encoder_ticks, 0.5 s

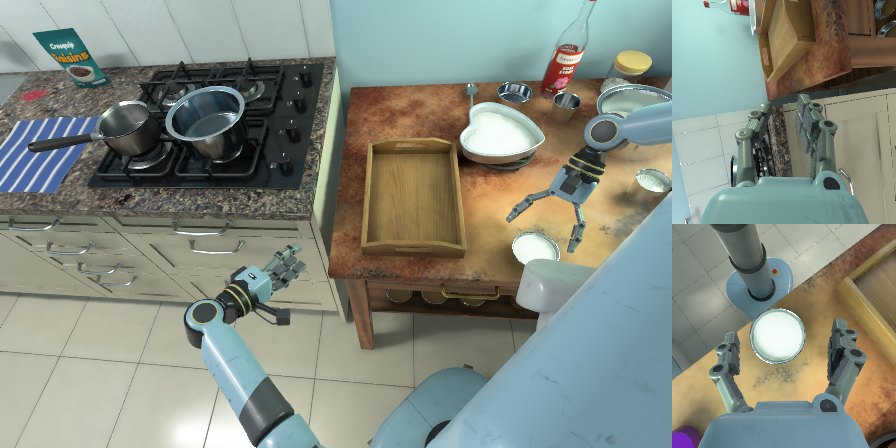R joints -40 75 111 107 -55 77, 213 -354 84, -9 61 -79, 99 17 2, 104. L joints 17 5 75 74 -80 5, 513 67 116, 21 -92 -34, -8 33 -94, 34. Torso joints 535. Camera 118 175 792, 49 -27 -83, -63 -77 -12
1588,2904,3306,3261,1420,2926,104,2241,2099,2903,2886,1142,2110,34,535

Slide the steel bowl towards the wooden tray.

1630,2831,3281,3191,1326,2919,104,2241,2099,2904,2886,1142,2110,34,535
